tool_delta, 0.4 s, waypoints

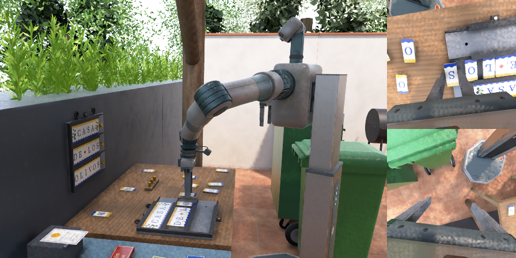R 482 331 2051, 0 100 0, -56 0 -83, 128. L -15 527 1306, 0 100 0, -15 0 -99, 37. Base. Camera 1367, 0 18 98, 100 -1 0

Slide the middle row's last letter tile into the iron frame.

R500500500 L500527514500500500464 B500500500
